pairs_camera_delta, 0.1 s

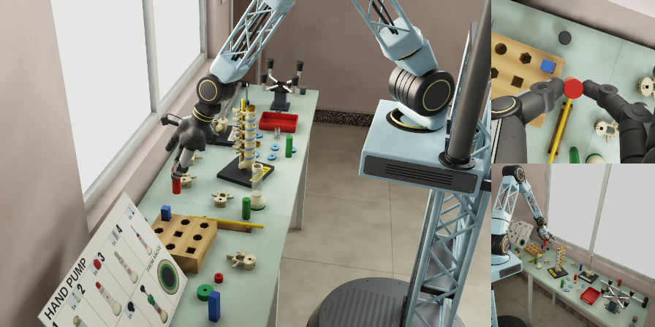R -197 15 1575, -43 77 47, -5 -54 84, 18, tips 0 -22 175, 30 103 173, 0 20 177, -30 95 176. Camera 1815, 2 -86 -51

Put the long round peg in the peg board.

position x=+17 y=+13 z=-39 rotation rx=-0.1 ry=-4.5 rz=-3.2 grip=-15 thumb thumb_x=+0 thumb_y=+16 thumb_z=-6 index index_x=+0 index_y=-5 index_z=+2 middle middle_x=+0 middle_y=-27 middle_z=-12 ring ring_x=+0 ring_y=-1 ring_z=+0
